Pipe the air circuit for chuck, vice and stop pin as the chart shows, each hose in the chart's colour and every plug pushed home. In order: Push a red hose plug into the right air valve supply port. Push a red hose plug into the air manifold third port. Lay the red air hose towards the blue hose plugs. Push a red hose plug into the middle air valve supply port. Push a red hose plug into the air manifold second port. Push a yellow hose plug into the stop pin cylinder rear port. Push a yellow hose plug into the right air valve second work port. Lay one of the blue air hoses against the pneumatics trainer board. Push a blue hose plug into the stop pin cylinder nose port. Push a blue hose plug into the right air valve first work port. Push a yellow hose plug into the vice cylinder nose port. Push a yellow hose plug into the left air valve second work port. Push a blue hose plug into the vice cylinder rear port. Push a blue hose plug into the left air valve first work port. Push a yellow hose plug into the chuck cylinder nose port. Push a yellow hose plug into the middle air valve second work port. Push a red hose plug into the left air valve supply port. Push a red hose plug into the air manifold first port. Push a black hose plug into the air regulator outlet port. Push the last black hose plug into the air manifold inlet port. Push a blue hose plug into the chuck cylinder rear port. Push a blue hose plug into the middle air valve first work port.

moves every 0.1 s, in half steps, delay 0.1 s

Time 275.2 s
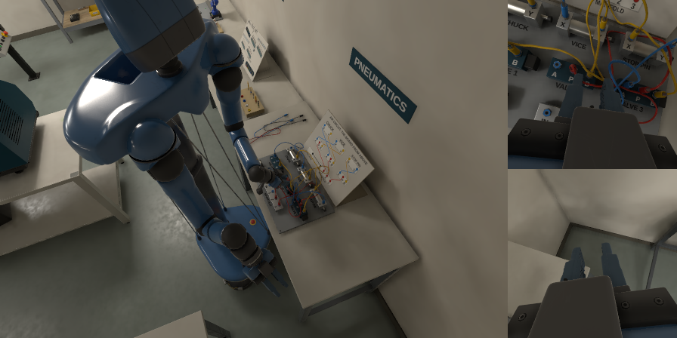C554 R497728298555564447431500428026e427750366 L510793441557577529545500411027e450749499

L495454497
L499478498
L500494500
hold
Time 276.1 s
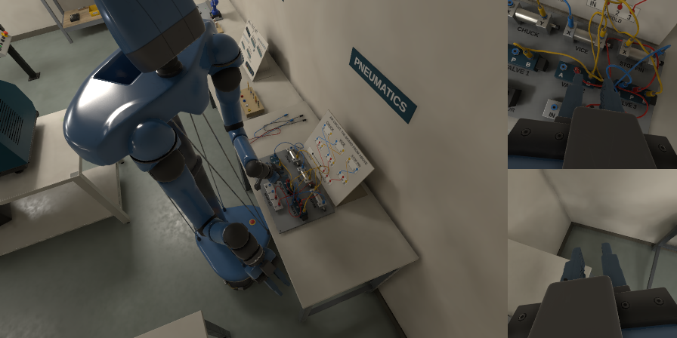C554 R501729300557565449434500425026e428750365 L508787443556577531549500413027e447749499

B491489544
B489486553
B488484561
B487482567
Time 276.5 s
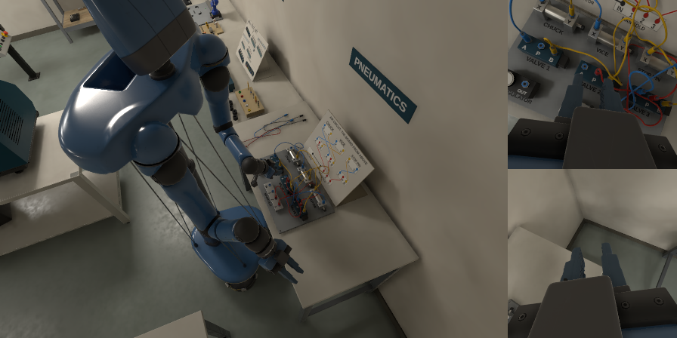C554 R515728312565564459446500416026e432750364 L498787453550577540562500422027e429749499

B486481572
B486480575
B486479575
B486480574
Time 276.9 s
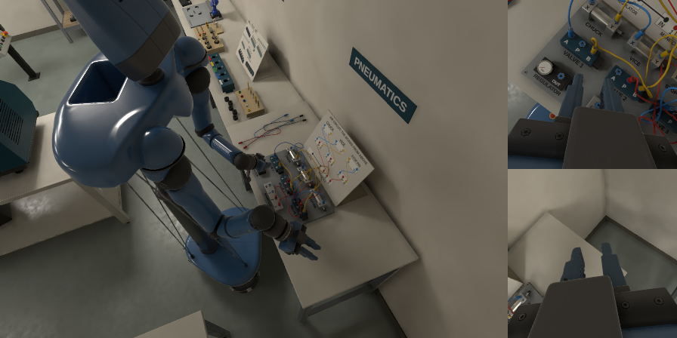C554 R531728331572564475467500406026e439750363 L483787465540577550578500438027e406749494

B486481572
B487482568
B488484561
B490486553
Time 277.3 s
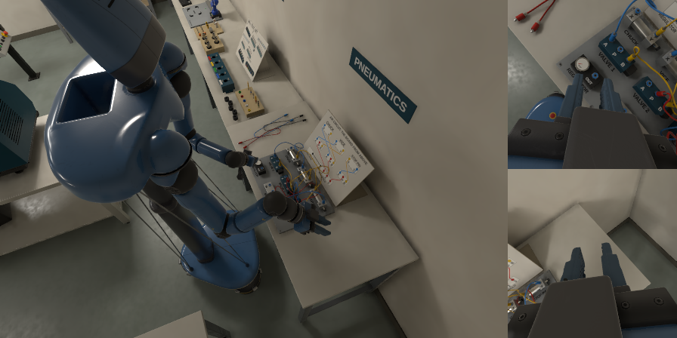C554 R542728351576564490487500401026e445750364 L467787473528577558590500456027e385749485

B491488544
B493491534
B496495522
B498498510
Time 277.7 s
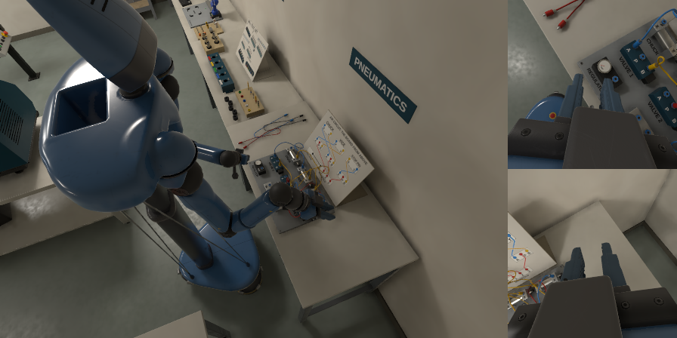C554 R546728363576564499498500400026e449750365 L458787475522577560594500466027e376749478

hold
hold
hold
hold
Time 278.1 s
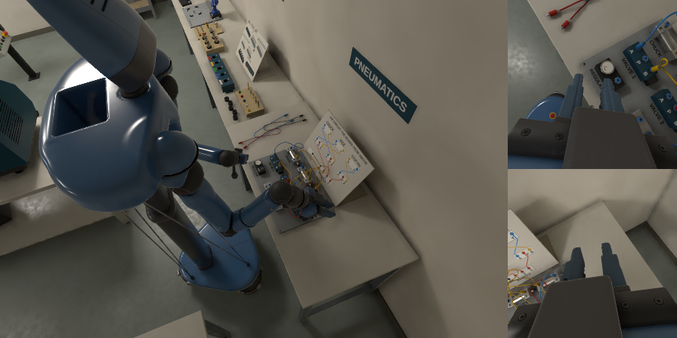C554 R547728364576564499499500400026e449750365 L458787476522577560594500466027e375749478

L488504523505502506500
L474510549510506515500
L450522556513508531500
L431532554512512545500
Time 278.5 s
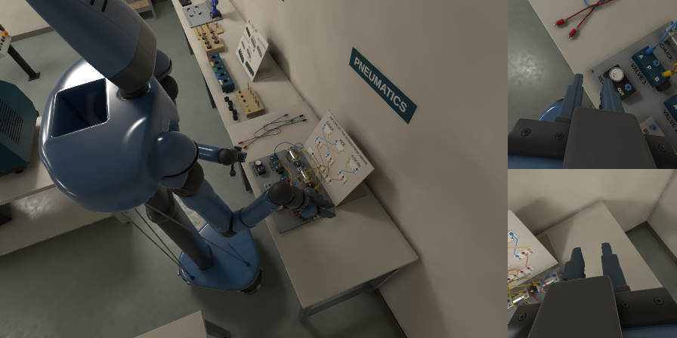C554 R546729363576564499499500400026e449750365 L452790484514575564592515463027e370748478

L435538553503514547500
L452536549492512546500
L468530543485510541500
L484524540482510534500
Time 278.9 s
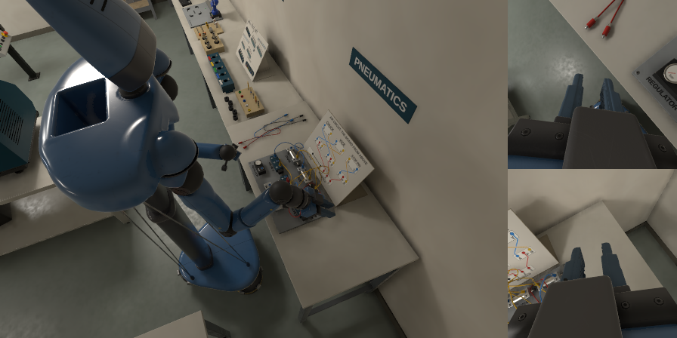C554 R546728364576564499499500400026e449750365 L440798495494579560577542453027e365747472

L494520542479510528500
L498520544477510528500
L502520546474510528500
L508520549471512528500
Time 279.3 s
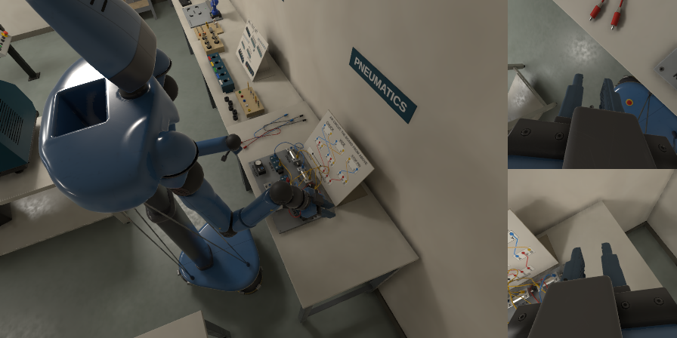C554 R546728363576564499499500400026e449750365 L440802505479587546563547439027e373749463

L514522554467512529500
L520522560462512530500
L525522563458514528500
L529522565457512526500
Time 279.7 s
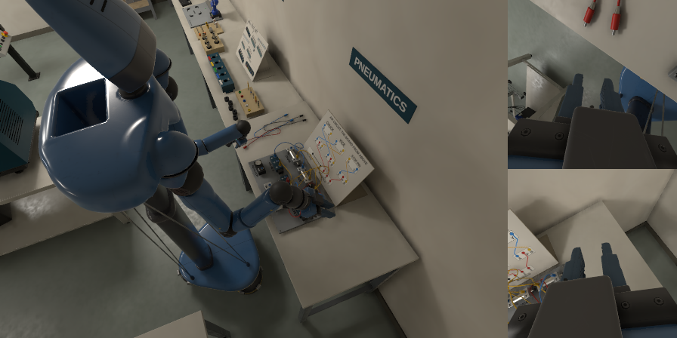C554 R546729363576564499499500400026e449750365 L443808518464591522546538420027e394752467

L531520561460510521500
L527518553463508516500
L523516546469506513500
L522516541472506511500
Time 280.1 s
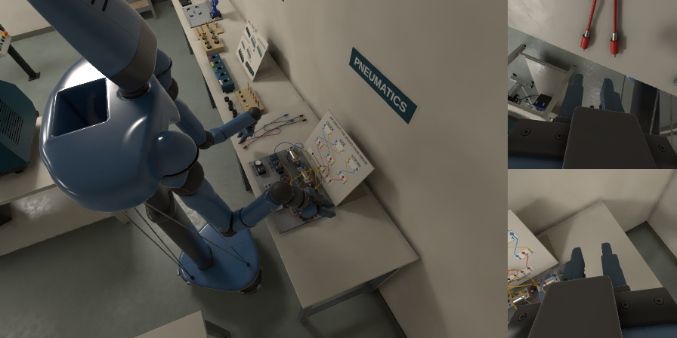C554 R547729364576564499499500400026e449750365 L449812530452588498537519409027e415749482

L520518536475504508500
L516520531480502507500
L511524525483502504500
L506526519484502503500
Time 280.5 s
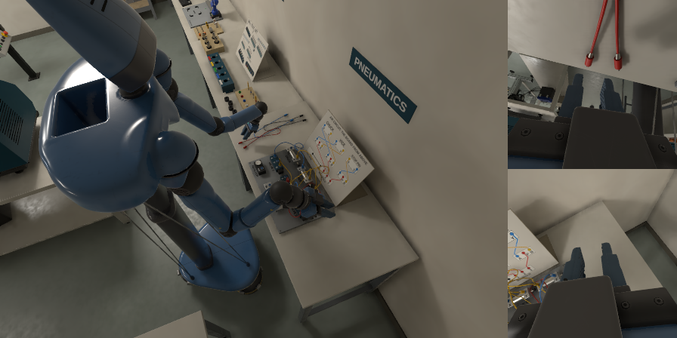C554 R547729363576564499499500400026e449750365 L453817537447583485534504406027e428741496

L499524511491502502500
L497520505496502501500
L496512501
hold
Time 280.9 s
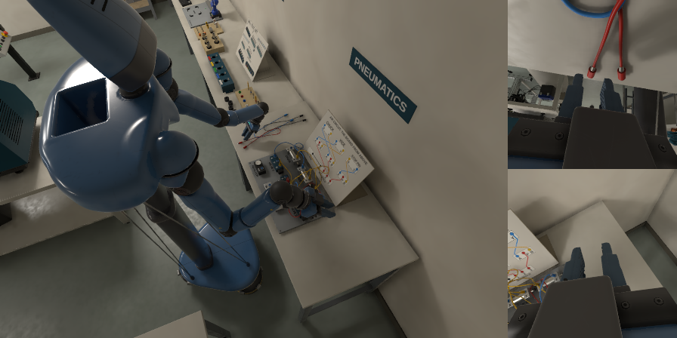C554 R546729364576564499499500400026e449750365 L452821539446582481533500406027e432737502

hold
hold
L492508497500502500493
L481516493
